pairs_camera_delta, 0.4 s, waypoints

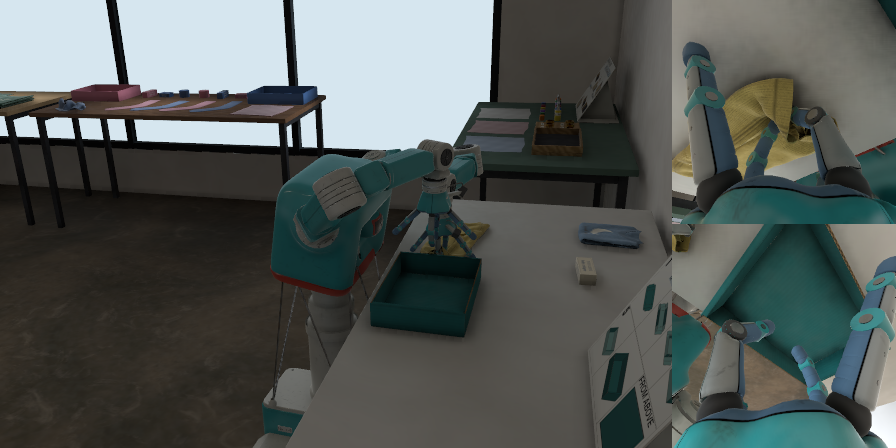R 243 36 1676, 4 94 35, -28 34 -90, 32, tips 0 -23 123, 97 0 108, 0 23 123, -96 0 109. L 299 87 1902, 9 90 43, -43 43 -79, 2, tips 0 7 123, 88 0 115, 0 -8 121, -87 0 116. Base. Camera 781, -4 -93 -35

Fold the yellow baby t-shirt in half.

R: position x=+0 y=+0 z=+0 grip=+1 thumb thumb_x=+0 thumb_y=+0 thumb_z=+0 index index_x=+0 index_y=+0 index_z=+0 middle middle_x=+0 middle_y=+0 middle_z=+0 ring ring_x=+0 ring_y=+0 ring_z=+0 | L: position x=+2 y=-26 z=-5 rotation rx=-3.3 ry=-0.6 rz=+1.8 grip=-2 thumb thumb_x=+0 thumb_y=-23 thumb_z=-17 index index_x=-6 index_y=+0 index_z=+3 middle middle_x=+0 middle_y=+27 middle_z=-21 ring ring_x=+2 ring_y=+0 ring_z=+2 | base forward=+0 left=+0 turn_left=+0.0
